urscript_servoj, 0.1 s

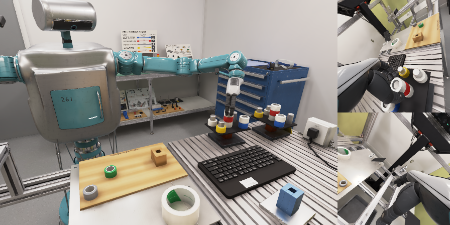R joints 125 47 -76 108 82 -96 60, 518 -203 339, 0 0 -100, 100 0 0, 96, tips 15 -12 123, 21 106 124, 4 106 125. L joints 62 77 -31 61 106 -85 -61, 482 582 148, 0 0 -100, -76 65 0, 47, tips 15 -16 124, 24 -78 125, 6 -78 126. Torso joints 224. Camera 1064 21 453, -84 39 -38, 43 90 0
servoj([2.1764, 0.8238, -1.3345, 1.8929, 1.4321, -1.6760, 1.0429]) # right
rq_move(0) # right
set_thumb([0.015, -0.012, 0.123]) # right
set_index([0.021, 0.106, 0.124]) # right
set_middle([0.004, 0.106, 0.125]) # right
servoj([1.0895, 1.3463, -0.5484, 1.0581, 1.8420, -1.4912, -1.0657]) # left
rq_move(130) # left
set_thumb([0.015, -0.016, 0.124]) # left
set_index([0.024, -0.078, 0.125]) # left
set_middle([0.006, -0.078, 0.126]) # left
set_torso([0.224])

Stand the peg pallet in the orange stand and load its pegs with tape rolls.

servoj([1.1982, 1.3285, -0.5367, 1.0335, 1.7794, -1.5878, -1.0357]) # left
rq_move(88) # left
set_thumb([0.015, -0.005, 0.124]) # left
set_index([0.024, -0.088, 0.125]) # left
set_middle([0.006, -0.088, 0.126]) # left
